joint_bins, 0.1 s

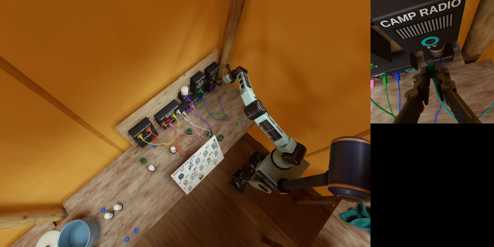R joints -11 62 -58 71 81 52 -60, 769 -189 250, 55 0 -83, 0 -100 0, 12. Torso joints 418. Base. Camera 264 626 1453, 31 -26 -91, -68 -73 -3

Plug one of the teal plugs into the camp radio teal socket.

131 131 128 121 127 129 132 0 128 128 128 128
